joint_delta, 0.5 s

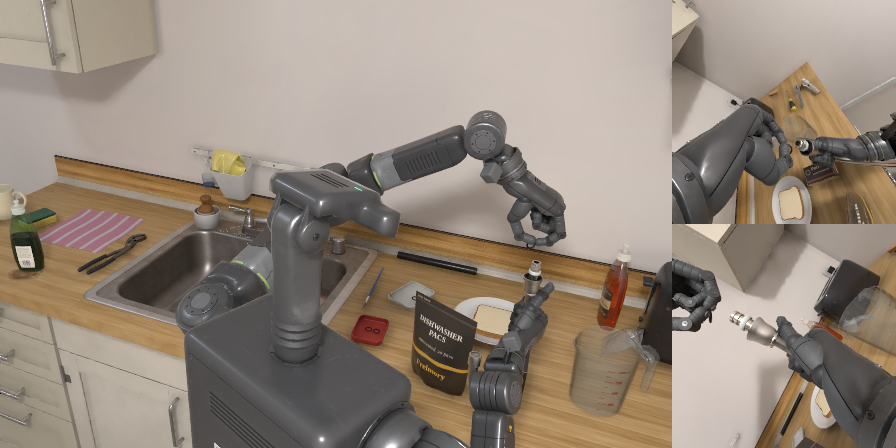R joints 19 8 -24 122 -13 -32 119, 517 -42 243, 55 80 26, 81 -58 6, 0, tips 64 97 78, 23 43 57, 5 43 52, -12 41 46, -28 38 49. L joints 113 9 -71 66 99 -78 1, 501 -80 366, 6 -2 -100, -47 88 -4, 0, tips 18 -40 105, 19 -53 107, 7 -45 63, -10 -43 56, -22 -42 51. Torso joints 315. Base. Camera -418 -475 865, 64 62 -45, 70 -71 2

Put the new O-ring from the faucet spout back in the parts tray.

R503502499502503492499500t501499501i500502499m500503501r500502499l500501499 L514607456530467494579500t500497498i500503499m500501501r500500501l501500501 B500500500
